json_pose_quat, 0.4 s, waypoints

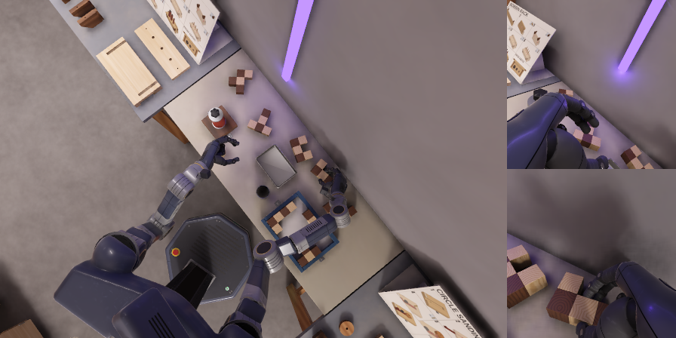R 679 -211 29, 3 50 -86, 99 -12 -3, 31, tips 15 24 124, 24 69 125, 6 69 125, -10 40 66, -22 39 60. L 531 131 262, 53 -63 -57, -77 -64 0, 39, tips 15 -20 124, 24 -74 126, 6 -73 125, -10 -40 66, -21 -39 59. Base. Camera 424 -21 1457, 8 5 -100, 57 -82 0
{"right": {"position": [0.679, -0.211, 0.029], "rotation": [0.186, -0.724, -0.639, -0.184], "gripper": 0.031, "thumb": [0.015, 0.024, 0.124], "index": [0.024, 0.069, 0.125], "middle": [0.006, 0.069, 0.125], "ring": [-0.010, 0.040, 0.066], "little": [-0.022, 0.039, 0.060]}, "left": {"position": [0.531, 0.131, 0.262], "rotation": [0.197, 0.804, -0.373, 0.418], "gripper": 0.039, "thumb": [0.015, -0.020, 0.124], "index": [0.024, -0.074, 0.126], "middle": [0.006, -0.073, 0.125], "ring": [-0.010, -0.040, 0.066], "little": [-0.021, -0.039, 0.059]}, "base": [0.000, 0.000, 0.000]}

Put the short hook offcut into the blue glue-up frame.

{"right": {"position": [0.679, -0.210, 0.036], "gripper": 0.013, "thumb": [0.017, 0.046, 0.118], "index": [0.022, 0.059, 0.123], "middle": [0.006, 0.060, 0.121], "ring": [-0.010, 0.040, 0.061], "little": [-0.020, 0.040, 0.056]}, "left": {"thumb": [0.015, -0.019, 0.124], "ring": [-0.010, -0.040, 0.065], "little": [-0.021, -0.039, 0.058]}}
